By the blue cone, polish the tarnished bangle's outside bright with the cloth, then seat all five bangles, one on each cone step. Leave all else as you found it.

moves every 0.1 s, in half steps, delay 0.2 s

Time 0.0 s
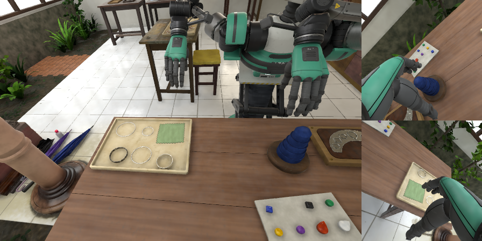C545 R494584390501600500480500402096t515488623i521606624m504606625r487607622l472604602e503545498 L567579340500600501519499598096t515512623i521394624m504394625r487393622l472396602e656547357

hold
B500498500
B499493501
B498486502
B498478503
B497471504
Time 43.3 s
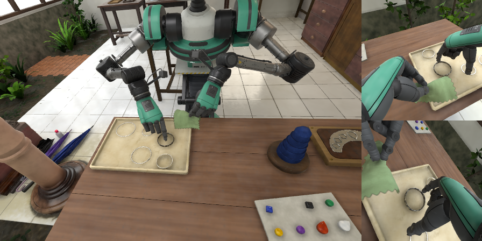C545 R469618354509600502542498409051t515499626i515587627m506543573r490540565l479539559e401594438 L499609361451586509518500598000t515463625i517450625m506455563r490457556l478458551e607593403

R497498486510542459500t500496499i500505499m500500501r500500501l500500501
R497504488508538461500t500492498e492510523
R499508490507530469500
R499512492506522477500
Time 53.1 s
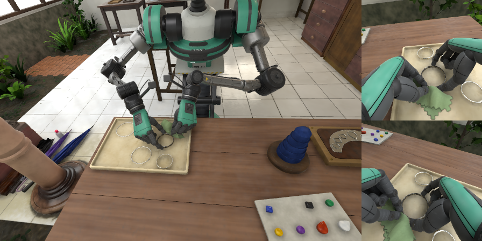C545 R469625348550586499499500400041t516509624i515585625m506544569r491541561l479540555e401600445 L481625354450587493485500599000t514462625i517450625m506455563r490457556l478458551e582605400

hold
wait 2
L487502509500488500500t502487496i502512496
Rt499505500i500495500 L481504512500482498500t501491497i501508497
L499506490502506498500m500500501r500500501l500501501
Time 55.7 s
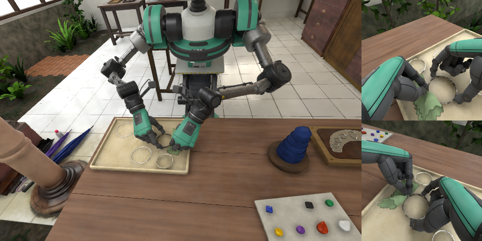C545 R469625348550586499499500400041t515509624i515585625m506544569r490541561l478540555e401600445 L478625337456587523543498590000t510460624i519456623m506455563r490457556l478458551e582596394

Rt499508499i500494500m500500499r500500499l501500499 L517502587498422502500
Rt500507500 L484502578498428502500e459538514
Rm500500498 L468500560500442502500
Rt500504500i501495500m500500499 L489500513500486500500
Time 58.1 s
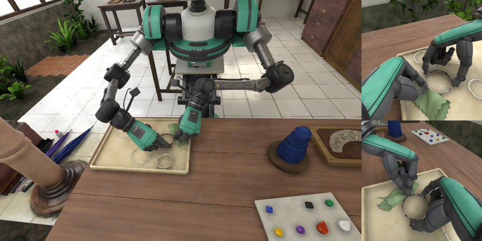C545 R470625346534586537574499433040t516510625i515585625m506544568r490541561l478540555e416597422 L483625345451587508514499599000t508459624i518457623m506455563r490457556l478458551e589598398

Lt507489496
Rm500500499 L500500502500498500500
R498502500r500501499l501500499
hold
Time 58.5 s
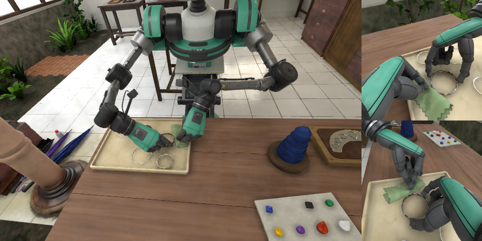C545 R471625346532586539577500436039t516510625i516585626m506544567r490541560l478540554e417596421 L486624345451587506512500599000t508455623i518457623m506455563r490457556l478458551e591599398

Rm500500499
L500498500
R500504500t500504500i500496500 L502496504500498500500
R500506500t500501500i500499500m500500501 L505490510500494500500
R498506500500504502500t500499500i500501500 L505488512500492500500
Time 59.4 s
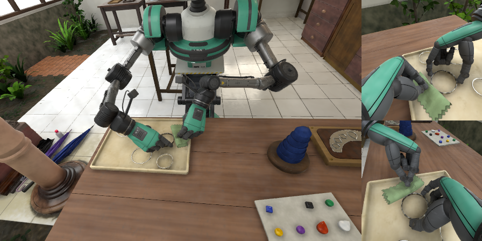C545 R470625346533587537574500433042t516508625i516587625m506544567r490542559l479540554e414597424 L487622347450587504508499600000t508455622i518458622m506455563r490457556l478458551e592598398

R491502513498584502500m500500505l500499504 L498500484500512500500t507499501i500496502m500499500r499500500l500500501
R493502515498594500500i499504500m500500505e452514585 L496498480500514500500t507499500m500501502r500501502l500501502
R500502518500598498500t499497500i498502500m500500504r500500502l500499503e486540576 L496500478500516500500m500501504r500501503l501501503
R502500518498602500500m500500503e511552553 L494500477500516500500t506504501i500494502m500501505r500501504l501502504
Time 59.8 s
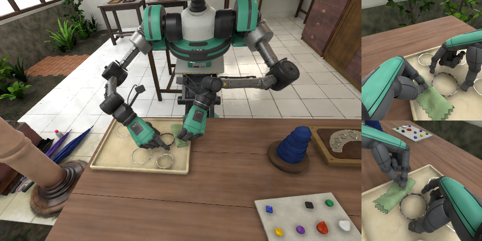C545 R469625347546587517533501406053t515501625i516594626m506544570r490542561l479540556e404600440 L487622344451587508515499599000t508455623i518455624m506454563r489457556l478458551e592596397

R504500516498602500500t500498500r500498504l500500502e527552527 L494500479500516500500t505504501m500501506r500501505l501501504
R505500512498594500500t500505500i500494500 L492500481500514500500t505502501i500496502m500501505r500501505l500501504
R507498509498582500500t501511501i501489501m500500497r500499500l501501498 L492500483498512500500t506495499i502505498m500500502r500501502l500500502
R505498508498562500500t500516501i501485501r500500497 L495500488498508500500t507491497i502510495m500500498r500500498l500500498
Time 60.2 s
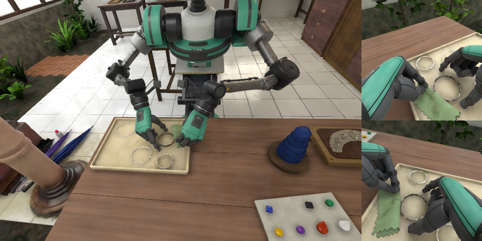C545 R470625350547587482464500407056t515498625i515595626m506544574r490541564l478539559e408610447 L485622340452587514526499597000t508457622i519454624m506456570r490459561l479460556e590595396

R504498504500532500500t500497499i500504499m500500501r500500501l500500501 L497498494t506491497i500509495m500500497l501499498
R500500502500510502500t500491499l500500502 Li499505498m500500497r500500497l501499498
Rt500490499i500510499 Lt505493498m500500497r500499497l501499498
Rt500496500i500503500l500500501 Lt506492498i498503498m500500497
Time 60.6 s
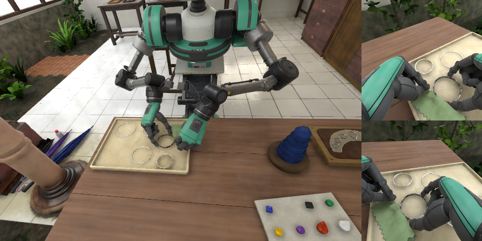C545 R470625350538586467434500425045t515506625i515588626m506544573r490540564l479540558e414615444 L485622338453587515531500595000t510454622i521461621m506456568r490459561l479460555e589594395

L500500502i497503498m500500497r500499497l500500498
Rt500501500 Li498504498m500499497l500500498
L500502502i501506497r500499498l500499498
hold
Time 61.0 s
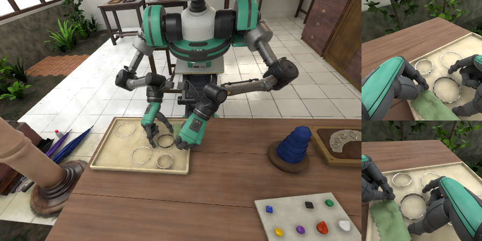C545 R470625350537586466434500425055t515499625i515594625m506544574r490540566l479540560e414615444 L484622338453587515531500595000t508452621i518459622m506456565r490458557l479459552e589594395

hold
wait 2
R502502500t500504500i500495500 L494506505i501505498
R502506500502500500500t500510500 L491512507
R502506500t500505500i500495500 L493514511500498500500
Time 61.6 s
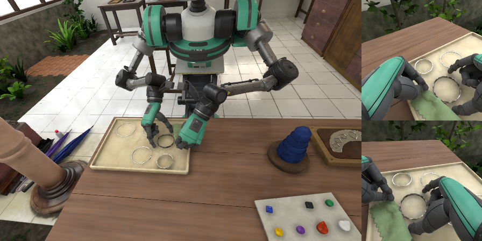C545 R470625350537587467434500425054t515500625i515594625m506544574r490540566l479540560e414615444 L484622338453587515530500595000t508452621i519460621m506455563r490457556l478458551e589595395

Rt500504500i500495500 L499510512500492500500
R500506498t499505500i500495500 L502508516502486500500
L498506524502482500500
L493504535500472500500
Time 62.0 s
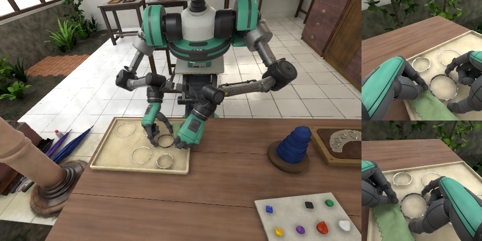C545 R470625350538587467434500425047t516504624i515587625m506544574r490540566l479540560e415615444 L483625341452587513526500597000t508452621i519459622m506455563r490457556l478458551e589597396

R500506500500496500500t499501500i500499500 L490500537500468500500e490514505
R498506496500478500500t499507500i500493500m500500499r500500499l500500499 L489500509500494500500e494498497
R495506492502454500500t499512500i500488500m500500497r500500497l500500497 L491502475500526500500
R495508490502434500500t499515499i501485499l501500497 L492504457500540500500
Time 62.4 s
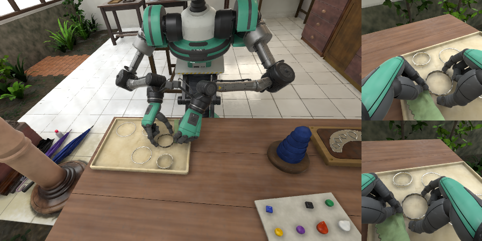C545 R470625350539587468436500423045t517505624i515586625m506544574r490540566l479540560e413614445 L482625347450587505510500600000t508452621i519460622m506455563r490457556l478458551e588599397

R497508488502422500500m500500497r500500497 L486504459500540500500
R499508490502426498500t499506500i501491500m500500497r500500497l501501498 L476504464500542500500
R501508490502438498500t499503500i501494500m500500497l500500498 L473502473500536500500
R506508495502462498500t499502500i501496500m500500497r500500497l500500498 L498502502500496500500
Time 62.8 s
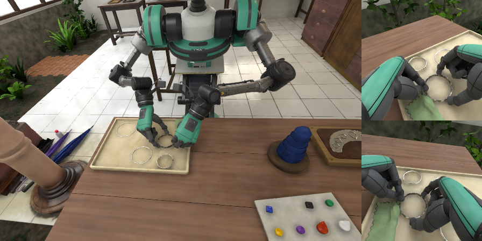C545 R469625349548587491482500402035t516512624i514581625m506544570r491540562l479540556e405606446 L479625339455587520539499592000t508452621i519461621m506455563r490457556l478458551e584594394

R506508499t499499500i501500500m500500497r499501498l500500498 L524502538500454500500t507504503i498490504
Rt499503500i501498501m500500499r499502499l500501499 L527502566500428500500t507505503m500501504r500501504l501502503
Rt499502500i500500501m500500502r500501502l500500501 L506500580500422502500t507508504i498490504m500501507r500502506l501502505
Rm500500504r500500503l500499503 L476502579500428502500m500501508r500502507l500502506e453536509
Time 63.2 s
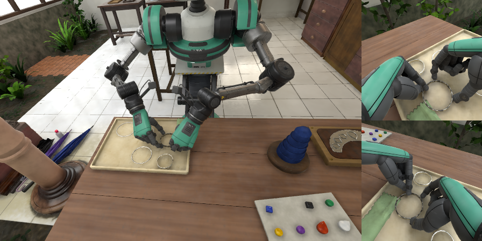C545 R469625348550587500499500400037t515509624i515578625m506544567r490541559l479540554e404604445 L482625343452587510519499598000t507449620i518458622m506455564r490458557l479459552e587597396

Rt503505501i499506500m500500506r500499506l500499505 L455502567500442502500t509511505m500501508r500501505e424528502
R506512497498500498500t508508501i500506499m500500505 L469502529500484504500t511500501i502512495m500501505r499500500l500500501e468510499
Rt512512502i500505500r500500502 L494504497502520504500m500501501r500500497l501499498
Rt510511501i500502500r500500501 L516506476m500500497
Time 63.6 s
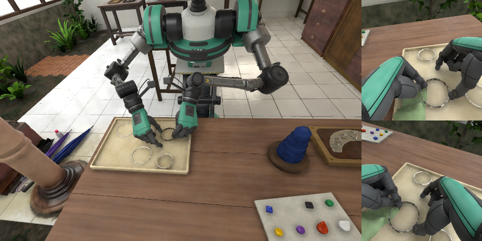C545 R468624349549587501500501400047t503500623i515581626m506544572r490540564l478539558e404604444 L479624353452587489480501598000t507444618i517452624m506455566r490460564l478461557e579602397

Rt506508500 L511498489500508500500i500506497r500500497l501499498
R504508502t504505500i500503500 L502498500500502500500t506508504i497491503m500500498l500500498
Rt499499500i500503500 Li497491503m500501502r500499500l500501500
Rt496496500i500503500 Lt506508503i497491503m500501505r500500503l500501502
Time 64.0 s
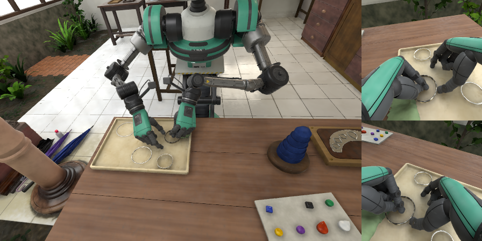C545 R469625348550587499499499400034t519514625i515582625m506544574r490540566l478539559e404605445 L480626351451587496491500600000t509450621i520459622m506456566r490459560l479459555e583601397

R500500500500500500500t496495500 Lt507502501i500496501l500501503
Ri499503500 Lt507502501m500500501r500500501l500500501
Rt496496500i499501500 Lt506503501i500496502
Ri500499500 Lm500500498r500499499l501499499
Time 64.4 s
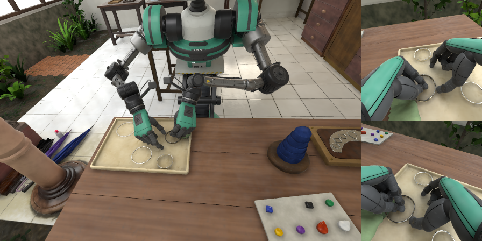C545 R469625348550587499499499400038t517512625i515585625m506544574r490540566l478539559e404605445 L480625351451587496491500600000t508452621i519458622m506457571r490459562l478461557e583601397

Rt496497499 Li500496502r500500499
R500502500 Lt505506502i500493502m500499500
Lm500500502r500500501l500501501
R500504500t497498500 L489500511500488500500i500494502r500500502
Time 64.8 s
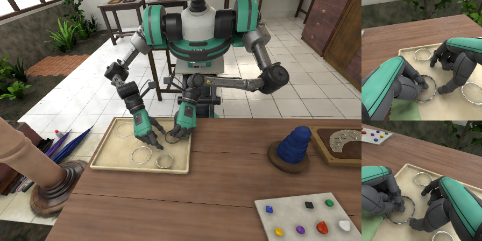C545 R469625348550586499499499400040t516509624i515585625m506544574r490540566l478539559e404604445 L480625351451587496491500600000t508452621i519457623m506456569r490459561l479460556e583601397

R500508502502500500500 L475500527500472500500t504504502i501495502m500500502
R500510504 L485500516498484500500
Rt497499500 L516500480498520500500m500500499
L533502444500554500500i501494502m500500499
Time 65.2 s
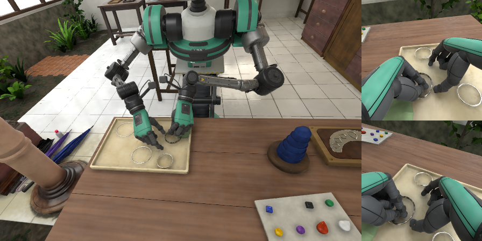C545 R469625348551586499499500400040t516509624i516585625m506544574r490540566l478539559e404605445 L477625354451587490480500598000t509453621i520457623m506456571r490459563l479461557e578602397

Rt496498500i499498500 L523502425502572500500t503504501
Rt496498500 L496500424502578500500m500500501
L473500430500576500500i501494502
Ri499497500 L478498462498542502500t502502501i502498501m500500499r500500499
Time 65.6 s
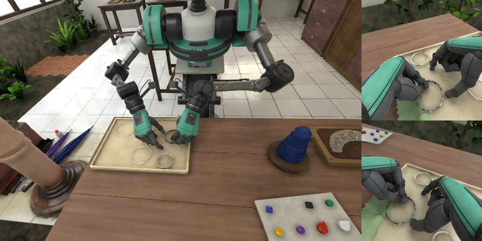C545 R469625348550586499499500400040t515510624i515585625m506544574r490540566l478539559e404604445 L480626342453587513525499597000t509453621i520457623m506456570r490459563l479461557e586596395

Ri500497500 L511498509498484502500t502502501r500500498l500499499e513518513
Rt496498500 L529498551498440500500i502494502m500500498
L519496572498422502500i501494502l500499499
L491496573498424502500m500500499
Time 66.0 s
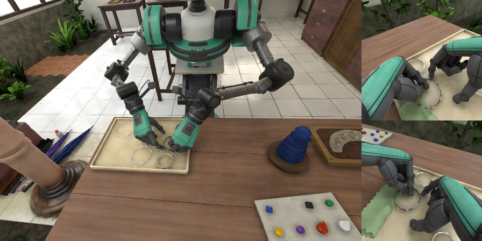C545 R469625348551586499499500400040t515509624i515584625m506544574r490540566l478539559e404604445 L481626342453587513525499597000t509453620i521457623m506456569r490459562l478460556e586597396

Rt496498500 L464498564500432502500t503498500i501503499r500500499l501500499
L473498533t504494498i501506497m500500497r500499498l501500498
Ri499499500 L507500489500508500500t504494499r500500497
L529502449500548498500t504496499i499503498m500500497r499500497l500499498e561470492
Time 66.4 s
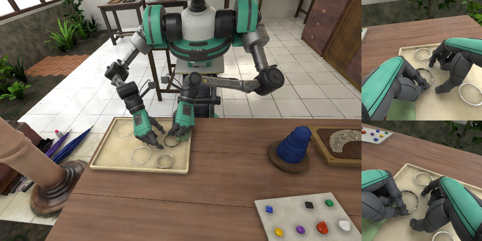C545 R469625348551586500499500400039t516510624i516583625m506544574r490540566l478539559e404604445 L477625354451587491481500598000t510452620i522460622m506456568r490459560l479460555e578604399

R502510502500498502500t495497500 L525502429500572498500t503500501i498496502m500500497r499499497l500499498
R500510502 L500498424500578500500t502505502i497493503m500499498
Ri500500501 L473498428500578500500t502505502m500499500r500499500l501500500
L476496460t502506502i498495501m500500503r500500503l500501502e468484483
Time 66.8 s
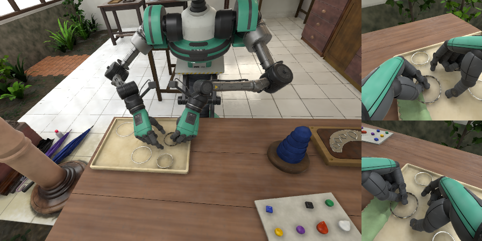C545 R470625348550587500500500400039t515510625i514583625m506544574r490540566l478539559e404604445 L481626342452587512524499597000t511451621i521456624m506456564r490458557l478459552e586597396

L509498509498486502500i500496501m500501505r500501504l500501503e510522515
L527500551500440502500m500501505r500501504l500501503
Rt495498499 L517498573498422502500l501501502
Ri500501499 L489498573498424502500t504500500i501502499
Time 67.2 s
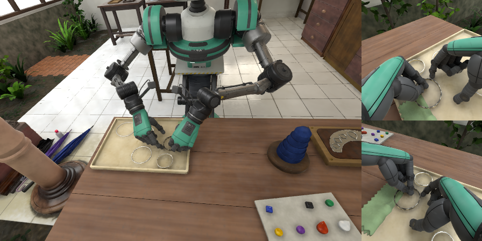C545 R469625348550586499499500400039t515509625i515583626m506544574r490540566l478539559e404604445 L481625342452587512524499597000t509454621i520456623m506456569r490459561l478460555e586599397

Ri500501499 L464498566500432502500t505495499i501506497m500500499r500500499l501500499
R500512498502484500500 L470498539500456500500t506493498i500508496m500500497r500500497l500499498
R501512494502458502500 L500498504500492500500i500505498
R503512490502430502500i500501500 L524500475500520500500i499504498m500500497r500499497l500499498
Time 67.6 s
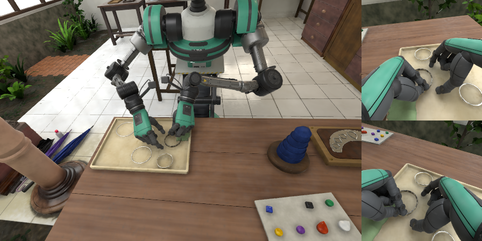C545 R469625348550586503507500400040t515508624i515584625m506544574r490540566l478539559e404604444 L477625354451587489479500598000t509453621i520461621m506456568r490459560l479460555e576606400

R509512487502408500500 L526502463500534500500t505500501i499494502m500500497r500499497l500499498e552478495
R513512487502404498500 L516502458500542498500t503505503i497490504m500499499r500499499l500500499
R513510491502412498500t497501500 L509502453502548498500m500500502r500500502l501501502
R510510495502436500500t497502500 L510498463500536500500t504503501i500496501m500500503r500501503
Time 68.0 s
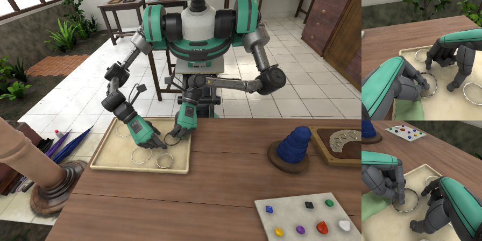C545 R470625346541587528556500417042t515506624i515584625m506544574r490540566l478539559e411601430 L481625349450587499500500600000t510452621i520457623m506456565r490458557l478459553e585603399

R506510499502468500500t497503500i500501501 L521494486500510502500t505498500i501505498
Rt497504500 L519492504500496502500t506494498i501509496m500500499r500500499l500499499
L511496507m500500497r500499498l500499498
R502510502500498502500t498504500 L502500502500498500500r500499497
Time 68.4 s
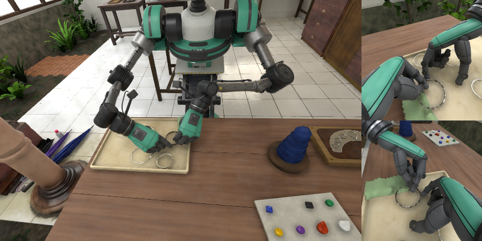C545 R470625346533586538577500436042t514507624i515584626m506544574r490540566l478539559e418598421 L484624345450587506513500599000t509452621i519458622m506456568r490459560l479460555e589600399

Rt499504500 Lt507506503i500491503m500500501r500500501l500500501
Rt500504500 Lm500500504r500501504l500501503
Lt506505502m500500506r500501505l501501504
Rt501501501i500503500 Lt505501501i501497502m500500503r500500502l500500502
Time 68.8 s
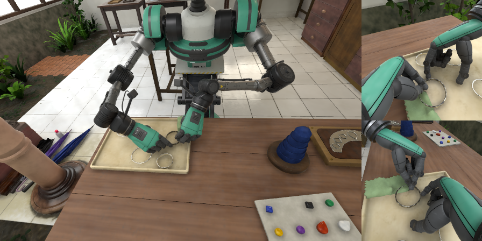C545 R470625346532587538577500436041t514508624i515584626m506544574r490540566l478539559e418598421 L484624345450587506512500599000t508454622i519456623m506456567r490459560l478460555e589600399

R500508502t501494501i500509500 L500496500t505505501i501494503r500500501l500500501
R500504502t501489500i500514499 L500488500t504516502i500483504m500500502r500500502l500500501
R502496502t501488499i500515498 L502476502500502498500t503525502i499473503m500500503r500501503l500500502
R502484500t500492499i499511498 L509466507t503524502i499475502m500500503r500500502
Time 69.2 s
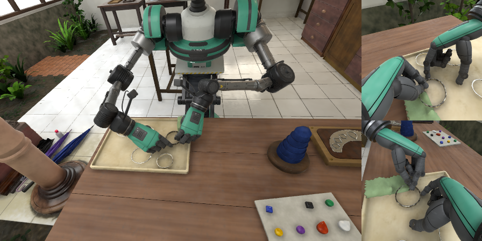C545 R470625346532587538577500437049t516504625i516591626m506544574r490540566l478539559e418598421 L484623345450587506512500599000t509456622i520452625m506456571r490459563l478460557e589600399

R502476502500502500500t500498500i500502500 L524458518497508494500t501514500i498481499m500500502r500500502l500500501
R504476504500506500500t499501500i500496501 L539456528497514490500t502506500i498493499
R509478505500520500500 L552460537497518486500e549466503
R513478507500534500500i500496500 L559466542498520484500i499501499l501501501
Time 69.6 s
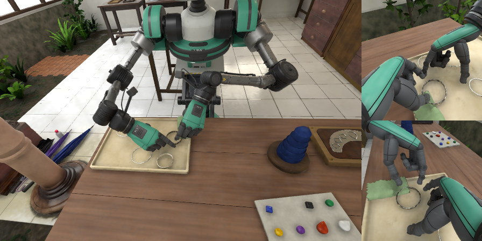C545 R471621346532587538576500435059t516497624i515599625m506544574r490540566l478539559e417597421 L489615349454589507517501598024t513480623i517425627m506456574r490459566l478460559e593597398

R513484509500550500500i500498500 L552474539499518486500i499501499
R513492509500562500500 L537482528499514490500t501499501
R513498511500570500500 L520490514
R513500511500570500500 L507496505i499500500
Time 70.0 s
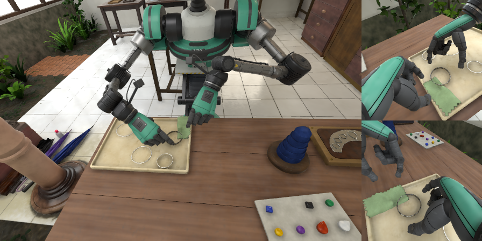C545 R474618347543587526551501414056t515499624i515595625m506544574r490540566l478539559e411600430 L499610356463592510529501596024t514481624i516427625m506456574r490459566l479461560e603591400

R515504511498562500500
R517508508498552500500 Lt501500500
R515512507500536500500
R511512505500520500500
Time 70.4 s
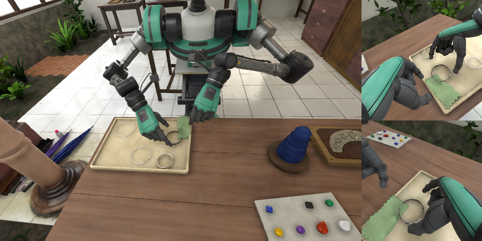C545 R477619349549587504509500400056t515499624i515595625m506544574r490540566l478539559e406602439 L500609357464593511530500595023t514480625i515426625m506456574r490459566l479461560e603591400

R506510503
R502504502500502500500
hold
hold
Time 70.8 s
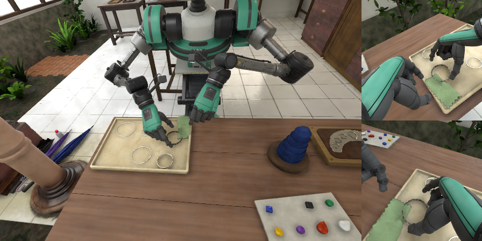C545 R479621349550587500500500400056t515499624i515595625m506544574r490540566l478539559e406604440 L500609357464593511530500595023t515480625i515426625m506456574r490459566l479461560e603591400

R498504504
R499508506
R499512506
R498512502
R498508500
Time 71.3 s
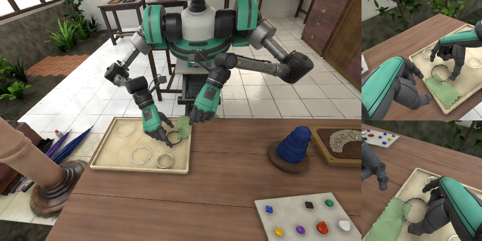C545 R479622350550587500500500400056t515499624i515595625m506544574r490540566l478539559e406604441 L500609357464593511530500595023t515480625i515426625m506456574r490459566l479461560e603591400

R500504500
hold
hold
hold
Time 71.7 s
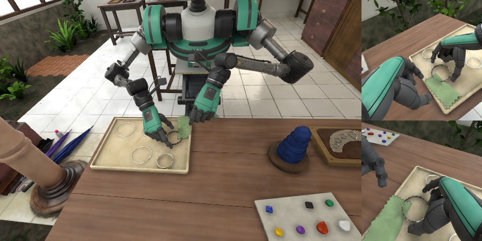C545 R478624350550587500500500400056t515499624i515595625m506544574r490540566l478539559e406604442 L500609357464593511530500595023t515480625i515426625m506456574r490459566l479461560e603591400

R500502500
R500506500
R500510502
R500510502
R500510500
